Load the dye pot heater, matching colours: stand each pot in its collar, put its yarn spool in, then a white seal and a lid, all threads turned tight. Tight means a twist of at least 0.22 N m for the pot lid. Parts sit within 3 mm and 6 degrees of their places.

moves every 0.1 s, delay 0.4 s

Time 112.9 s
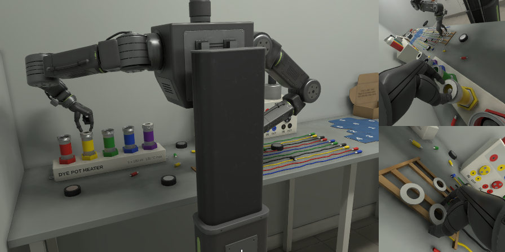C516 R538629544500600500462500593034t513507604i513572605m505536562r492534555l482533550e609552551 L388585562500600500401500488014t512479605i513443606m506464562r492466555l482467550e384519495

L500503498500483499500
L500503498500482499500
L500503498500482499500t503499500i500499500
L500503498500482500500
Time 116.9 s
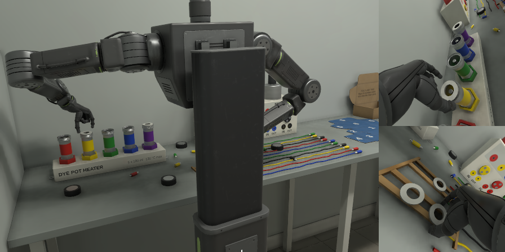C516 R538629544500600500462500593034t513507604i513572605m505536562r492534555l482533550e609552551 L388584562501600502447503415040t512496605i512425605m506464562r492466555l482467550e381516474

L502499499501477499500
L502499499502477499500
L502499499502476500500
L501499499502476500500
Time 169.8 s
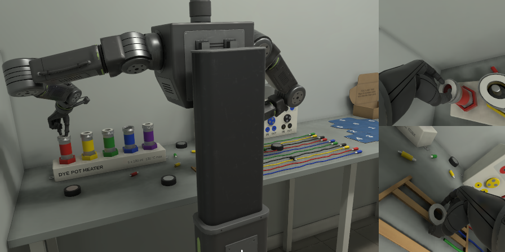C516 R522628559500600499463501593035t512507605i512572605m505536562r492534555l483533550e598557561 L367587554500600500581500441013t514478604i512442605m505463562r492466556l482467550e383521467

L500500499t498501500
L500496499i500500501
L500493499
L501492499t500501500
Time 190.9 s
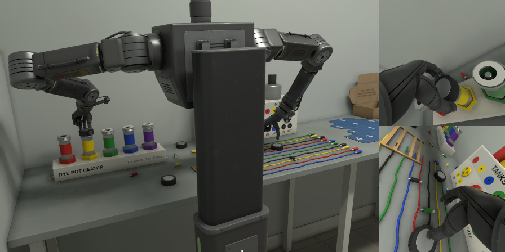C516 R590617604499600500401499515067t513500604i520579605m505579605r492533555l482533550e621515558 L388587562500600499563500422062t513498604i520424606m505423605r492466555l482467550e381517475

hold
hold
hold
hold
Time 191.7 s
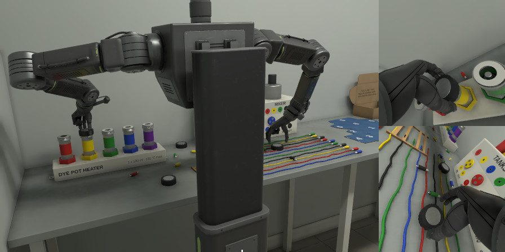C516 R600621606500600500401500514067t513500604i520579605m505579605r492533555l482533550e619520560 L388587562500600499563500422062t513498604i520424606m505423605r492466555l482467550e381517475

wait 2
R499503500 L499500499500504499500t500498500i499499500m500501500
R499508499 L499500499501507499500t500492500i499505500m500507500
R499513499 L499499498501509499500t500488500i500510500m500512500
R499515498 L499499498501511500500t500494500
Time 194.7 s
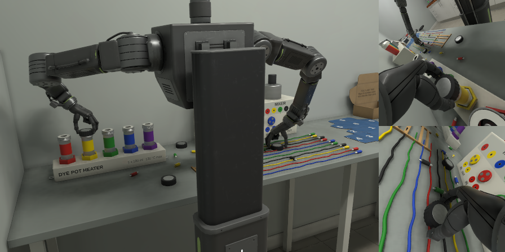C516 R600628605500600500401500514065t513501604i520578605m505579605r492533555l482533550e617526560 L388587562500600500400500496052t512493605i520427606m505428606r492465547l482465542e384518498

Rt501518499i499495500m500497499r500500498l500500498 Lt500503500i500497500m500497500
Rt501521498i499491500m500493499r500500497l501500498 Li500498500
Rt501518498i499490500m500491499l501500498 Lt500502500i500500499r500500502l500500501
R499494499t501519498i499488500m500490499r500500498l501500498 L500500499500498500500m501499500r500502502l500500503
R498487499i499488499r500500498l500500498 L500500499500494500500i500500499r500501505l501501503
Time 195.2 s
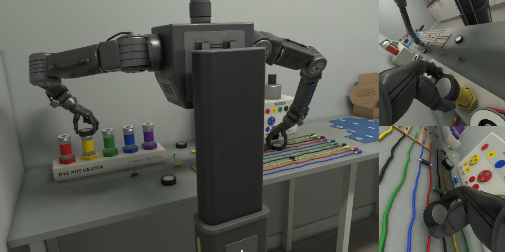C516 R600628605500600500401500514055t513505604i520572605m505573605r492533555l482533550e617526560 L388587562500600500400500496057t512495605i520425606m505426606r492466548l481466543e384518498

R492479497r500500498l500500498 L500499498500487500500i500499500l501502503
R483474494500498500500 L500499498500479500500l501501503
R468473489500496500500r500500498l500500498 L499499497500467500500r500500502
R453474485500493500500 L499500498500455500500
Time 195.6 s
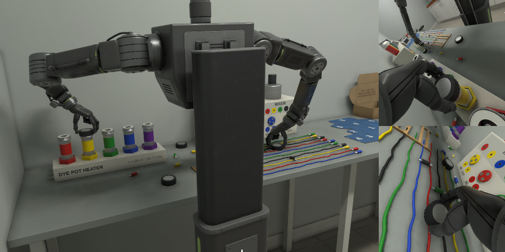C516 R600628606500600500401500514052t513508604i520573605m505573605r492533552l483533548e617526560 L388587562500600500400500496061t512498605i520424605m504424606r492466549l481466544e384519498

R442476482500492500500 L499500498500445500500l500500501e492490457
R437477481500491501500r499501499l500501499 L499500498501441500500r500499501l500500501
R438478481500491501500 L500499498501441500500l500500501
R440479483500491501500 L500499499501443500500
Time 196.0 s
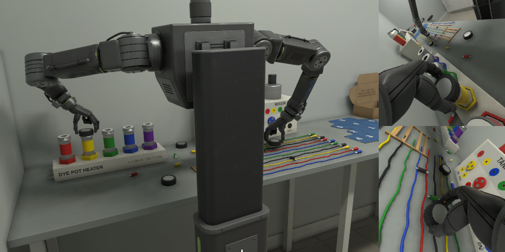C516 R595621604501600500401501512052t513507605i520572605m505572605r492533550l482533545e620518559 L388587562500600499403500474062t512498605i520424605m505423606r492467554l482467548e383518492

R443480484500491501500 L501499499501446500500
R445481485500492501500t502520498r500501499l500501499 L502499499501448500500
R446481485500492501500 L503499499501450499500
R444481485500491501500 L502498500502448500500
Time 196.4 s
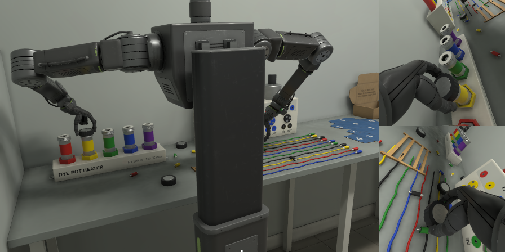C516 R578614598501600500400501504052t513507605i520572605m505572605r492534549l482534544e621513557 L387588562499600498432498426062t512498605i520424605m505423606r492467555l482467549e381515478

R440479484500490500500 L500498500502444500500
R437479484500489500500 L499498501502440501500
R435478484500489500500 L498498501502438501500
R435478485500489501500 L499498501501438501500e502508538
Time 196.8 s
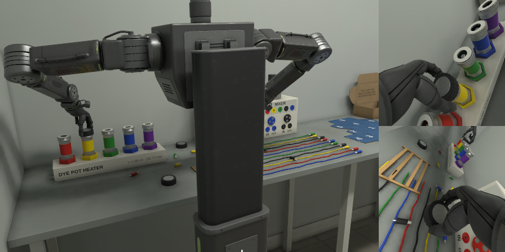C516 R559607593501600500400501493052t513507605i520572605m505572605r491535548l482535543e620514559 L388588561500600498489498401062t512498605i520423605m505423606r492466555l482467550e381512472

R435478486500489501500 L499499500501439501500
R435478486500488501500 L500499500500454501500e504503538
R434479487500487500500 L500499499
R434479488500486500500 L500499499499490501500
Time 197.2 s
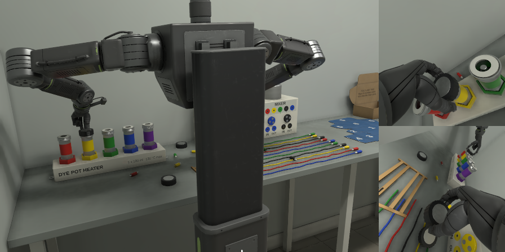C516 R536600586501600500402501480052t513507605i520572605m505572605r492535547l482535543e616522564 L388588561501600499558498419062t512498605i520423605m506423606r492466555l482467550e381515475

R433479488500486501500
R433479489500485501500
R433480491500484501500
R433480494500482501500
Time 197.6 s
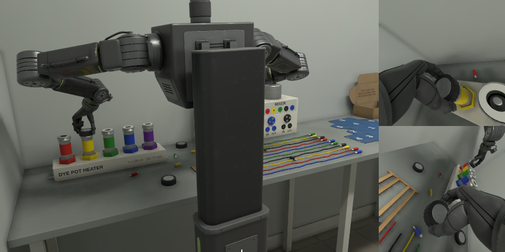C516 R514593581501600500406500466052t513507605i520572605m505572605r492535547l482535543e605533573 L388587562501600501593499463062t512498605i520424605m506423606r492466555l482467550e382517486

R433481497500481501500e423503525
R434483500501479501500e421490524
R436485504501478501500i498489500m501492499r500501499e421480520
R442490509501476501500e425473515
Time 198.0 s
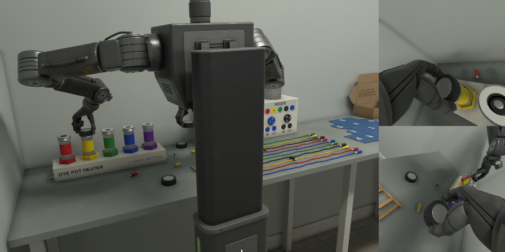C516 R491586578500600500413500450052t513507605i520572605m505572605r492535547l482535543e584542583 L388587562500600500594500465062t512498605i520424605m506423606r492466555l482467550e382517487

R449495514500476501500e427471509
R459500518500477501500e435473503
R468503521501478501500e442478497
R479506520501482501500e453484494
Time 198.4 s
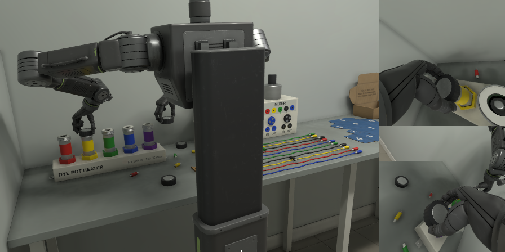C516 R468581577500600500428500431052t513507605i520572605m505572605r492535547l482535543e557541591 L387587562500600500594500465062t512498605i520424605m506423606r492466555l482467550e382517487

R488508517501487501500e465491493
R495506510501492501500
R499503505
hold
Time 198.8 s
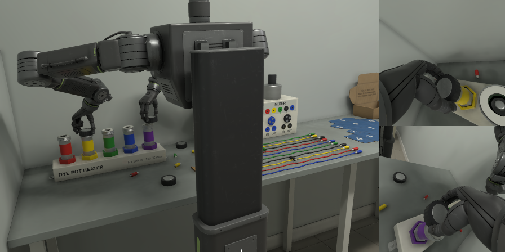C516 R454580581500600499447500415052t513507605i520572606m505572605r492536547l482535543e535532592 L387588562500600500594500465062t512498605i520424605m506423606r492466555l482467550e382517487

L502499499
hold
hold
hold
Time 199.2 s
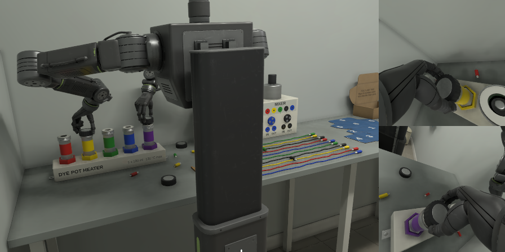C516 R448583587500600500461500408052t513507605i520572606m505572605r492536547l482535543e526530590 L387587562501600500594500465062t512498605i520424605m506423606r492466555l482467550e382516487

hold
R503499499 L502498500
R504499499
hold
R503498499500500499500 L502499499
L502499499
hold
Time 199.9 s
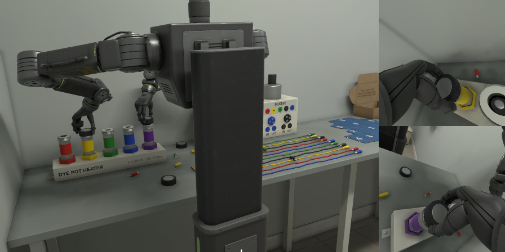C516 R448583587499600500461500408052t513507605i520572606m505572605r492536547l482535543e526530590 L387587562501600500594499465062t512498605i520424605m506423606r492466555l482467550e382517487

R501499499t500520497
R501501499 L502499499500501500500t500496500i500505500m500504500
R501503499500500501500 L502499500500504501500t500490500i500511500m500510500
R501506499e497500499 L502499500501508501500t500488500i500511500m500512500
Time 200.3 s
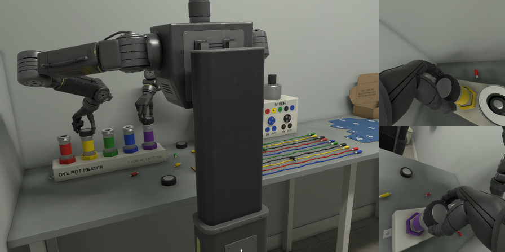C516 R449583587500600500461500408052t513507605i520572606m505572605r492536547l482535543e526529590 L388587562501600500594500465062t512498605i520424605m506423606r492466555l482467550e382516487

R501507499e496497500 L502499499501510501500t500497500i500502500m500500499
R501506499500503500500e498495501 L502499499500512500500t501490500i500504500m500501499r500500498l500500499
R502505499500510500500 L502499499500516500500t501482499i499507500m500504499l501500498
R502504499499517500500 L502499499500526500500i499509500m500507499r500500497
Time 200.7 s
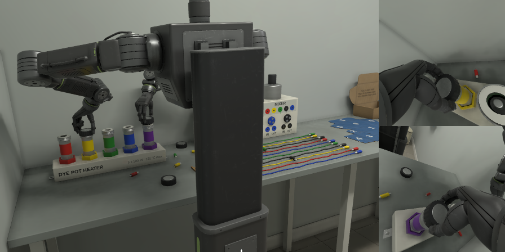C516 R449583587500600500461500408052t512508604i520572606m505573605r492536547l482535543e526530590 L388587562500600500593500463055t512495605i520427605m505427606r492466555l482467550e382516487

R503504499500522501500 L502499500500542500500t501481498i499512500m500509499l501500498
R503505500500528501500t504519498 L501499500500556500500r500500498l500500498e498491468
R502504500500540500500 L501499499500564500500i500512499r500500498l500500498
R502504500500550500500t507519498i498489499 L501500499500564499500r499500498l500500498
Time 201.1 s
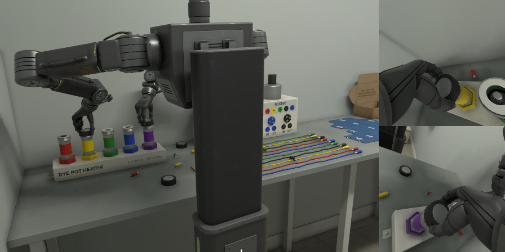C516 R448586587500600500458500409052t512508604i520572606m505573605r492536547l482535543e526529590 L388587562500600500587500451053t513493605i520428605m505427605r492466554l482467549e382516484

R502503499499553501500 L501500499501558499500r499500498
R502503499499550502500 L501499500501552499500
R502500498499545502500 L500499500501546500500r500499498l500499498
R501500498499536501500e506489503 L500499500501537500500
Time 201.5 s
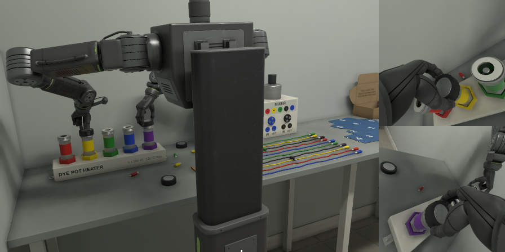C516 R449586587500600501432501427052t510508604i520572606m506573605r492536547l482535543e534529593 L388587562500600499547499412052t512492605i520427606m505428605r492466551l483467546e381513474

R501500498500528501500 L501499500501529500500
R501500498500522501500 L502499500501523500500
R501500498500520500500t501520498 L502499499500521500500t502482498r500499499l500499499
R501500498500519500500 L502499499500520500500
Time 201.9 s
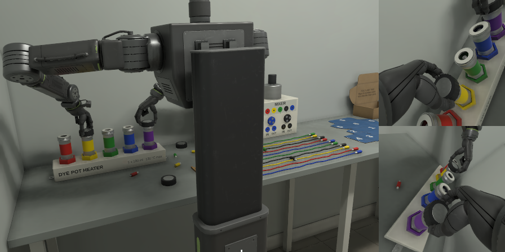C516 R449587587500600501403501477052t514507604i520572605m505572605r492536547l482535543e543524596 L388587562500600499486499401052t512492605i520428605m505428605r491466549l482467545e381511472

R501500499500519500500 L502498499500520500500
R501501499500520500500e497508498 L502499499500521500500
R501501499500533500500 L502499499500534500500
R501501499501548500500 L502499499500550500500
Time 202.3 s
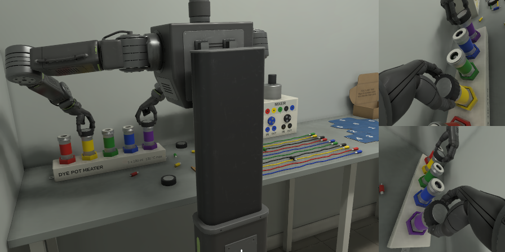C516 R449587587500600500400500507052t513507604i519572605m505572605r492536547l482535543e544524596 L388587562500600500456500410052t512493605i520428605m505428605r492465548l482466543e381513475

R501501499501561500500e470519490 L501499500500563500500e509509554
R501500499501564501500e457501491 L501499500500567499500
R501500499501549501500e461490494 L501499500500550500500
L502499500500528500500
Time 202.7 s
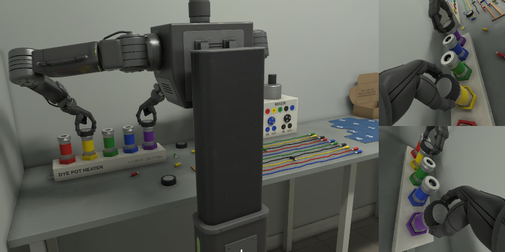C516 R449587587501600500405501531052t512507604i519572605m505572605r492536547l482535543e543527595 L388587562500600499434500425052t512493605i520428605m505428605r492465548l482465543e381515479

hold
hold
hold
hold
